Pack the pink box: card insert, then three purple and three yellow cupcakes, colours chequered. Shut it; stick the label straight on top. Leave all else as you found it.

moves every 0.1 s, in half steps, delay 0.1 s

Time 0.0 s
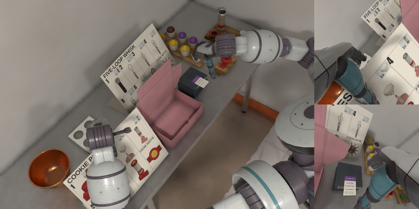C554 R522796509500600499456501590119t521486652i530630654m506630655e642779501 L413789410500600500545500410119t521513652i530370654m506370654e440806300

hold
R500496500 L500496500
R500490500e502482498 L500490500e500486494
R500478500e506468498 L500480500e500472490
R502468500e506456496 L500470498e501460488
R502462498e506452494 L502462498e500454490
R500454500e506442494 L500452498e500446490
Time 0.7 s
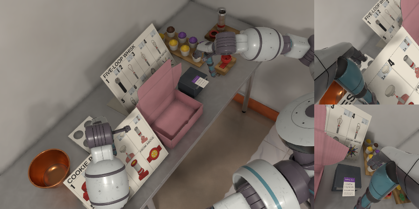C554 R522792509500600499456501590119t521486652i530630654m506630655e643774501 L413785410500600500544500410119t521513652i530370654m506370654e440801298

R500446500e504438494 L500446500e498438490
R500448500e504444494 L500448500e498440490
R500448500e504446494 L500450500502500500500e500444492
R500454500502500500500e504448494 L500454500e502450492
R500450500e504444494 L500452500e500448494
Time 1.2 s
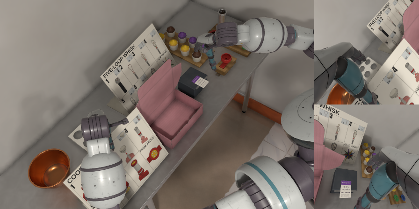C554 R522780509500600499456501590119t521486652i530630654m506630655e644759500 L413772409500600501544501410119t521513652i530370654m506370654e439786296

R500454498e504448494 L500454500e500450496
R500454500e504448494 L500452500e500448496
R500456500e504450494 L500456500e502452496
R500452500e504446494 L500454500e502448494
R500450500e504444492 L500452500e502446494
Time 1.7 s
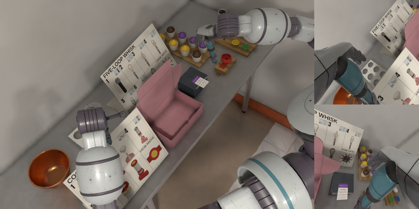C554 R522768509500600500456500590119t521486652i530630654m506630655e644746498 L413760409499600501544501410119t521513652i530370654m506370654e439773295

R500448500e504442492 L500448500e500444494
R500450500e504444492 L500450500e502448496
R500452500e504444492 L500452500e502448494
R500452500500500502500e506444490 L500452500e502450494
R500452500e506444490 L500452500502500502500e502450494
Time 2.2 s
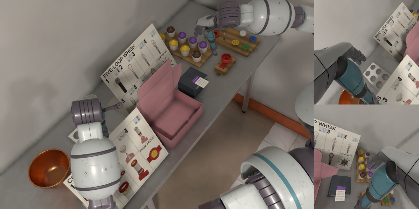C554 R522755508500600500456500590119t521486652i530630654m506630655e645731496 L413748409499600501545501410119t521513652i530370654m506370654e440759293

R500452498e506446490 L500454500e502452494
R500456498e504448490 L500458498e502454494
R500462498502500500500e505454488 L500464498e504460496
R500458500e505446486 L500458500e504454496
R500452500e507440484 L500454500e504448496
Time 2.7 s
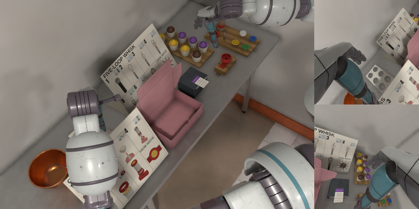C554 R522744508500600501456499590119t521486652i530630654m506630655e646718494 L413737409499600502544502410119t521513652i530370654m506370654e440747292

R500452500e507438482 L500452498e504448496
R502458498e507442480 L502456498e506452496
R500454498e507438478 L500454500e506450498
R500458500e507440476 L500458500e506454498
R500466502e505444474 L500464502e508460500
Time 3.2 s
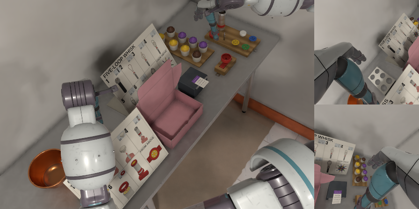C554 R522732508499600501456499590119t521486652i530630654m506630655e648703489 L413726409499600502544502410119t521513652i530370654m506370654e442735291

R498474502498500500500e505448470 L500472502500500500500e510464500
R498484502e505456470 L498482502498500500500e510472502
R498498502498500500500e503474480 L500494502e506484502
R500512502e500496492 L500508504498500498500e502496504
R500512502
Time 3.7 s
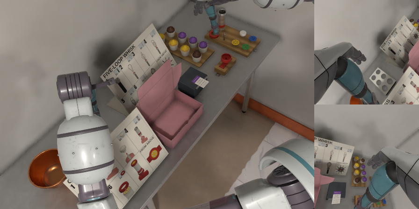C554 R522726508500600500456500590119t521486652i530630654m506630655e649691482 L413719409499600501544501410119t521513652i530370654m506370654e444727292

R500496502500500500500 L498496502500500500500
hold
hold
hold
hold
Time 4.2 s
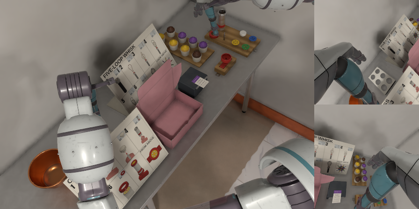C554 R522728509501600499456501590119t521486652i530630654m506630655e649692482 L413721410500600500544500410119t521513652i530370654m506370654e444727292

R498500500498500502500
R498502498496500504500
R498504494492502506500
R496506490488504509500e508506500
R495508488481504511500e512508501
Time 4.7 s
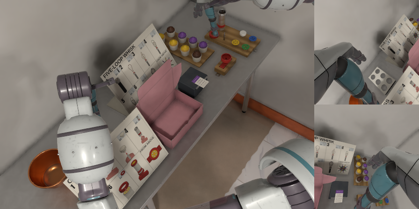C554 R522729508498600496457503590119t521486652i530630654m506630655e649693482 L412721410500600500544500410119t521513652i530370654m506370654e444727292

R495510486477506515500e514512503 L500498500
R495512482473508517500e518520503
R493512480471508519500e520522501
R493506480467510523500e522522499
R491504478461512524500e524526499
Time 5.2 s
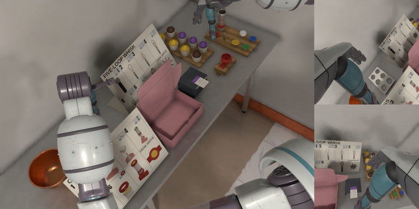C554 R519732503485596477461516591119t521486652i530630654m506630655e653696483 L412721410500600500544500410119t521513652i530370654m506370654e444727292

R493504478457516526500e526532501
R491496480453518528500e530532501
R493488482449520530500e534532500
R495480486444522531500e534534498
R498472492440524531500e538538496
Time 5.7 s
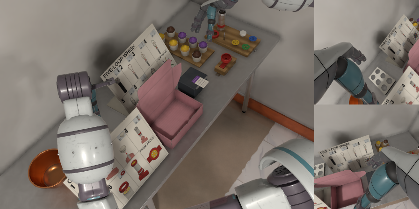C554 R516731496460576448467541585119t521486652i530630654m506630655e659703483 L413721410500600500544500410119t521513652i530370654m506370654e444727292

R500464498436526533500e538540494
R504458506432528533500e540540492
R507448516430530535500e545540490
R513442527426532535500e545540490
R518436537420534534500e547542488
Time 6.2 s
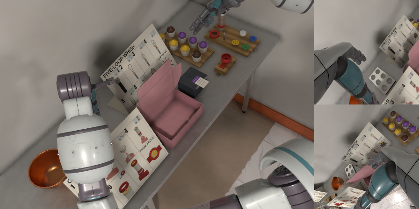C554 R515721495434532432469570564119t521486652i530630654m506630654e669712481 L413720410500600500544500410119t521513652i530370654m506370654e444727292

R524428547416536536500e547540486
R528422551412536538500e547538484
R530420553406536540500e547538484
R528422547402534540500e543536484
R526430541402530538500e537530486
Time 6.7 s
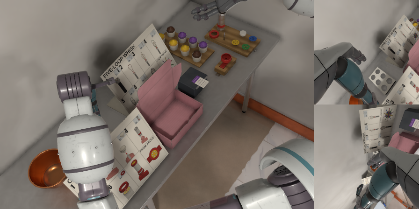C554 R519701506416467457457589517119t521486652i530630654m506630654e680721478 L413720410500600500544500410119t521513652i530370654m506370654e444727292

R523440527406526536500e531526485
R523456519408524532500
R522470511411520530500
R524486507411518528500
R524502505409516526500
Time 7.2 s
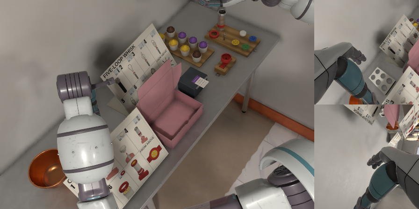C554 R526684518430434528429559462119t521486652i530630654m506630654e688727475 L413720410500600500544500410119t521513652i530370654m506370654e444727292

R526516501409514524500
R528532497411514524500
R530546493413514522500
R533558485413516518500e521514489
R533566479413516516500e522504491
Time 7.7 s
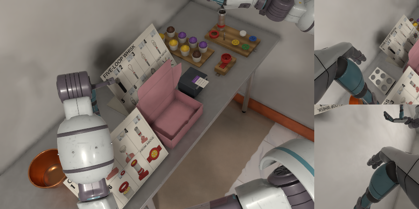C554 R534691521449466579415504447119t521486652i530630654m506630654e693731472 L413720410500600500544500410119t521513652i530370654m506370654e444727292

R535574472415518514500e520504491
R536582468419518512500e516508491
R540580468423520510500e516506493
R541578472423524510500e512504495
R543574478426528509500e506502496
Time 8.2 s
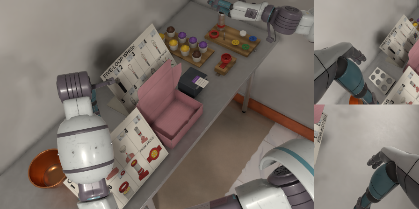C554 R542710515462518591411465470119t521486652i530630654m506630654e698733469 L413720410500600500544500410119t521513652i530370654m506370654e444727292

R543562484432530507500e502496500
R545556490434532505500
R544548498438534503500
R544536504440534503500
R542528508444536503500e490486508
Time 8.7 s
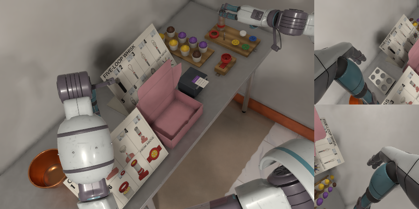C554 R556730510482571568414456523119t521486652i530630654m506630654e699734469 L413720410500600500544500410119t521513652i530370654m506370654e444727292

R540520510448536502500
R536512508452534502500
R534508508456532500500
R532502505460528500500
R528498503464526500500
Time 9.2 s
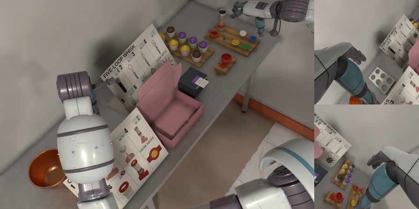C554 R566737510495594534428473564119t521486652i530630654m506630654e696731471 L413720410500600500545500410119t521513652i530370654m506370654e444727292

R524496499468524501500
R520494499472520499500
R518492497478516499500
R514494497482514499500
R512496497484512497500
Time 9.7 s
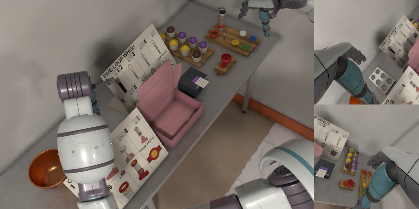C554 R572736509499600510441491580119t521486652i530630654m506630654e694729472 L413720410500600500544500410119t521513652i530370654m506370654e444727292

R508496498488508497500
hold
R502498500498502500500
R502498500
hold
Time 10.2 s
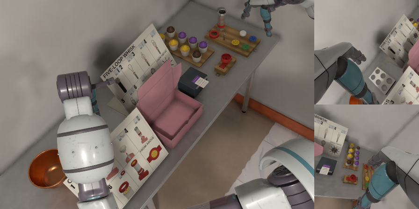C554 R574735508500600500447500585119t521486652i530630654m506630654e692729473 L413720410500600500544500410119t521513652i530370654m506370654e444727292

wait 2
Li499500500m500502500
Li497500500m500524498
Li494500500m500554482
Li493500499m502567454
Lm503550448
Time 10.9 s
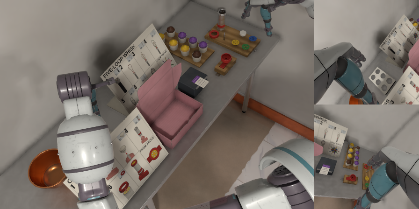C554 R574735508500600500447500585119t521486652i530630654m506630654e692729473 L413720410500600500545500410110t521514652i527370653m505396651e444727292

Lm502522462
Lm501506484
Lm500502492
Lm500501494
Ri499500500m500498500
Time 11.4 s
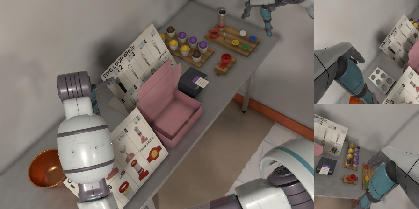C554 R574735508500600500447500585119t521486652i530630654m506630654e692729473 L413720410500600500545500410083t521514652i522375654m508446598e444727292

Ri497500500m500476498
Ri494500500m500447482
Ri493500499m502433454
Rm503450448
Rm502477462
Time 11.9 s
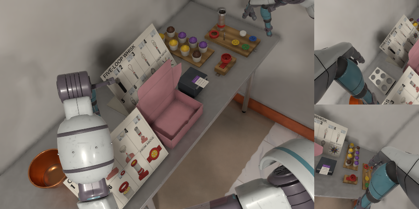C554 R574735508500600500447500585097t521486652i524629653m506578636e692729473 L413720410500600500544500410083t521514652i522375654m508446593e444727292

hold
Rm500498492
Ri499499500m500499494
R510506502t500503501i499496501 L508508506500498500500
R526514509t500507501i500493500 L519520515500494502500
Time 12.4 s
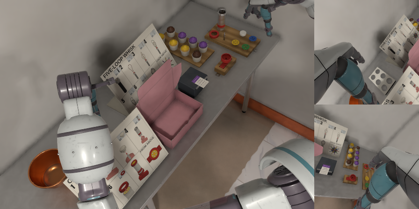C554 R574735508500600500447500585083t522486652i522625654m508554595e692729473 L413720410500600500544500410083t521514652i522375654m508446593e444727292

R547524516500498500500t500510501i500493499 L535538530498488502500
R565532523500496500500t500511501i500492499 L548550540496482502500
R579540528t500510500i500492499 L558560551496480504500
R585544532500496500500t500511500i500491500e588494456 L562564555494478504500
R589546532t500511500i500494500 L564566555494478504500
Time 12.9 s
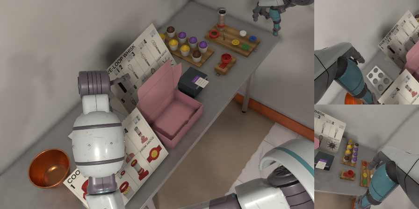C554 R584740511501600500446500584066t522498653i522613655m508554593e705730467 L420728416499600499553499415083t521514652i522375654m508446593e444732297

R589546532500496500500t500510500i500494500 L564568555496476504500
R589546532500496502500t500505500i500492500m500500499 L564572553496476506500
R589546532500496502500t500499500i500498500m501500500 L564570555496478504500
R585542530t499500500 L560564553494480504500
R575540527500498500500t500502500i500502500 L556558549494480504500
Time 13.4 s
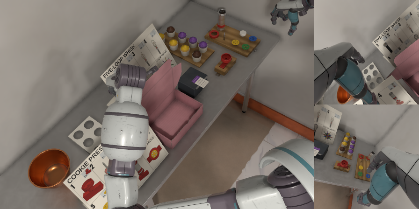C554 R608753520500600500443500582046t522511653i522601654m508554593e726728454 L437747431496600494570499429083t521514652i522375654m508446593e446744312

R559530523500498500500t500503500 L544548538496484504500
R543524516500498500500t500502500 L531538527498488502500
R524512507m499500500 L515520515498494502500
L506508504
R502500500
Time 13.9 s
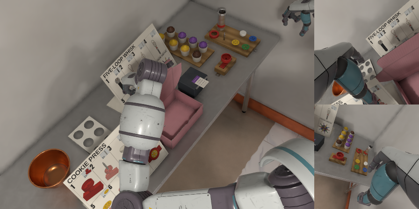C554 R622760525500600500442500581046t522512653i522603654m509554593e736725447 L447758439495599491579498438083t521514652i522375654m508446593e450752325

R500500500
hold
hold
Le486474489
L500500500e477450483
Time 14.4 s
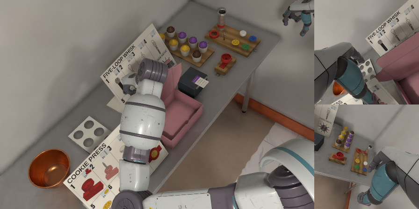C554 R623760525500600500442500581046t521512653i522603654m508554593e736724446 L447758439495599490579498438083t521514652i522375654m508446593e450752325

Le473438479
Le477442479
Le479442481
Le481444483
Le485446485
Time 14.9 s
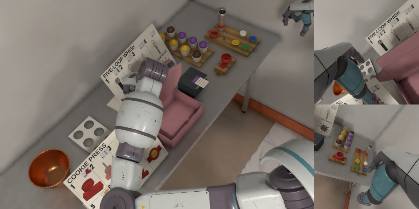C554 R622760525500600500442500581046t521512653i522603654m508554593e736725447 L447758439494599490579498438083t521514652i522375654m508446593e445739321

Le487448485
Le487448487
Le488452489
Le490454490
Le492452492
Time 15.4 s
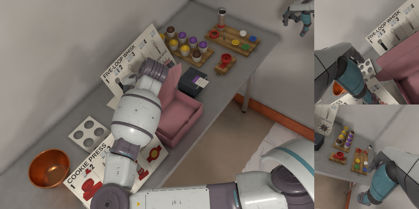C554 R622761525500600500442500581046t521512653i522603654m508554593e736725447 L447759439495599490578498438083t521514652i522375654m508446593e441726318

Le492454492
Le492458494
Le494458494
Le496460496
Le496460496
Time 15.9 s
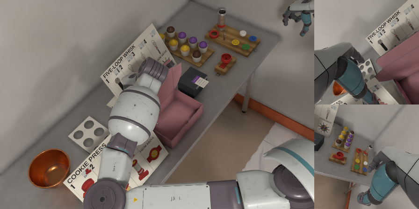C554 R622760525500600500442500581046t521512653i522603654m508554593e736725447 L447758439495599490578498438083t521514652i522375654m508446593e439715317

Le496462498
Le498462498
Le498460498
Le500460498
Le500464500
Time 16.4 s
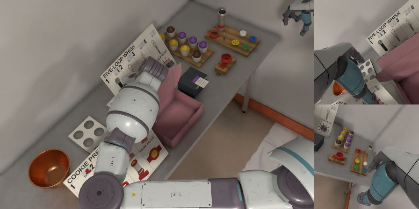C554 R622760525500600500442500581046t521512653i522603654m508554593e736724446 L447758440495599490578498438083t521514652i522375654m508446593e439705316

Le500462498
Le500462500
Le500462500
Le502460500
L498498500500498500500e502460500
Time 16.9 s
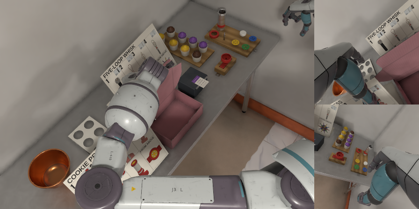C554 R622760525500600500442500581046t521512653i522603654m508554593e736725447 L447758439495599490578498438083t521514652i522375654m508446593e439696316

Le504458504
Le504460504
Le506456506
Le506456504
Le506458504
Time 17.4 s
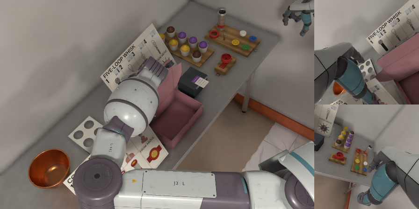C554 R622760525500600500442500581046t521512653i522603654m508554593e736724446 L447758440495599490579498439083t521514652i522375654m508446593e440685317

Le508454506
Le510452508
Le512450509
Le512452509
Le510462508
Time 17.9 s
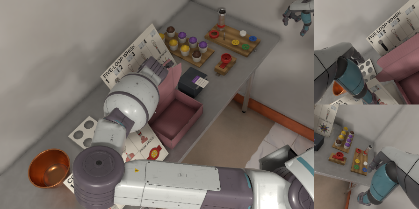C554 R622760525500600500442500581046t521512653i522603654m508554593e736724446 L447758440495599491579498438083t521514652i522375654m508446593e442674319

L500502498
hold
hold
hold
hold
